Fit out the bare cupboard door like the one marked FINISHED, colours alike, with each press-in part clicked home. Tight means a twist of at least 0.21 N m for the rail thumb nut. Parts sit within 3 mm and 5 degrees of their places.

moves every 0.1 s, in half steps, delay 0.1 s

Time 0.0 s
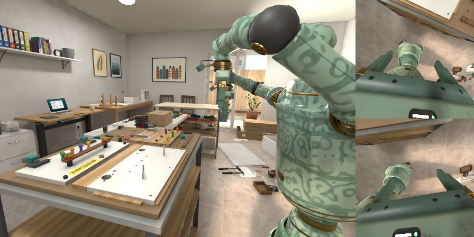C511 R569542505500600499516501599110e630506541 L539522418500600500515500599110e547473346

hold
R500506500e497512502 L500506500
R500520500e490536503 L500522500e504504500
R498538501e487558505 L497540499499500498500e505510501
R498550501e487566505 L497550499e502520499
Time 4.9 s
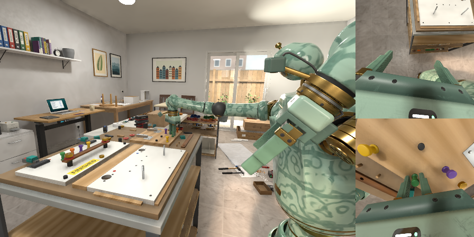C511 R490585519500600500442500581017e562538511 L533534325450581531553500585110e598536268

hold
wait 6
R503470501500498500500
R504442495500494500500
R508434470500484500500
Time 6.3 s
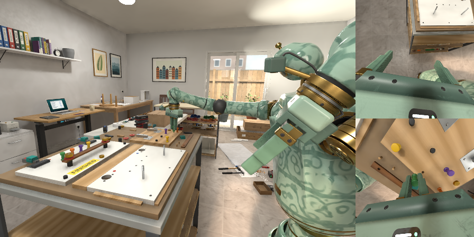C511 R493573508499600501429499570016e564535513 L533534325450581531553500585110e598536268

R522514390499462498500
R521514389499462498500
R520514394499462498500
R517512409499468498500
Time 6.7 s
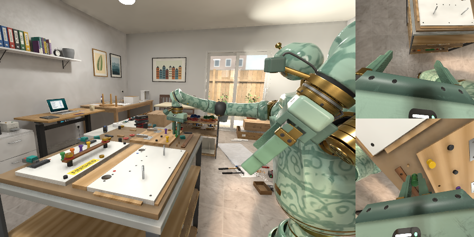C511 R497575486499600501413499549016e564538512 L533534325450581531553500585110e598536268

R515508429499476498500
R509504463499486498500
R504502486
hold
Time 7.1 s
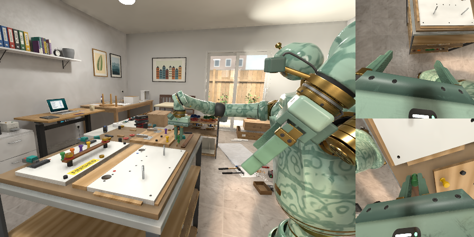C511 R501576472499600501405499532016e561539509 L533534325450581531553500585110e598536268

hold
hold
B502496506
B505490516
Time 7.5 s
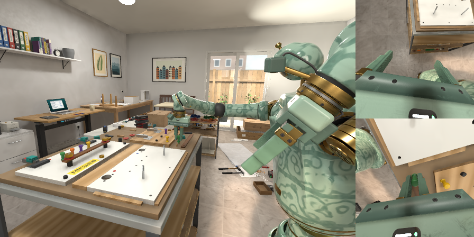C511 R500577471500600500405500531016e561539508 L533534325450581531553500585110e598536268

B509483528
B514476539
B518470550
B521464560
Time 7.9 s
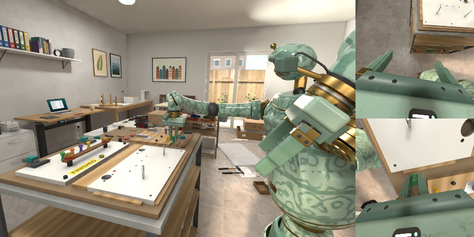C511 R492576467500600500403499523016e551539509 L537534324448581526545500589110e606536272

B523460567
B526457573
B529454579
B529453580
